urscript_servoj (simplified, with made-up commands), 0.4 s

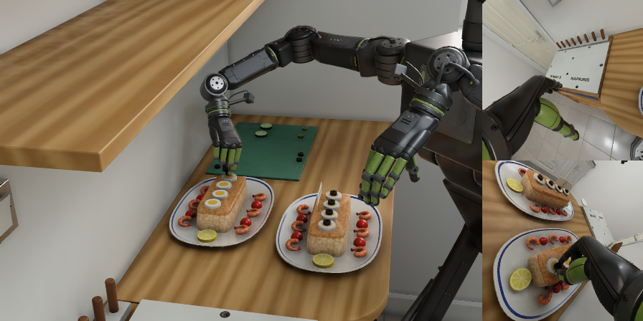R joints 76 84 -90 85 129 -67 -99, 408 -444 95, 16 -2 -99, 10 99 0, 4, tips 15 33 125, 16 60 126, 6 44 71, -10 41 63, -22 39 57. L joints 96 52 -67 125 74 -99 69, 431 177 317, 0 0 -100, -100 0 0, 96, tips 15 12 123, 21 -106 124, 4 -106 125, -13 -107 122, -28 -104 102. Torso joints 437. Base. Camera 1171 915 858, -46 -78 -43, -85 52 -4
right: servoj([1.3272, 1.4583, -1.5692, 1.4823, 2.2452, -1.1690, -1.7207])
right: rq_move(245)
right: set_thumb([0.015, 0.033, 0.125])
right: set_index([0.016, 0.060, 0.126])
right: set_middle([0.006, 0.044, 0.071])
right: set_ring([-0.010, 0.041, 0.063])
right: set_little([-0.022, 0.039, 0.057])
left: servoj([1.6834, 0.9023, -1.1713, 2.1847, 1.2875, -1.7255, 1.1958])
left: rq_move(0)
left: set_thumb([0.015, 0.012, 0.123])
left: set_index([0.021, -0.106, 0.124])
left: set_middle([0.004, -0.106, 0.125])
left: set_ring([-0.013, -0.107, 0.122])
left: set_little([-0.028, -0.104, 0.102])
set_torso([0.437])
set_base([0.000, 0.000, 0.0000])

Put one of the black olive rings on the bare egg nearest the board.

right: servoj([1.3086, 1.4499, -1.5739, 1.4713, 2.2523, -1.1526, -1.7391])
right: rq_move(255)
right: set_thumb([0.016, 0.038, 0.124])
right: set_index([0.016, 0.056, 0.125])
right: set_little([-0.021, 0.039, 0.057])
left: servoj([1.6834, 0.9009, -1.1719, 2.1833, 1.2869, -1.7256, 1.1957])
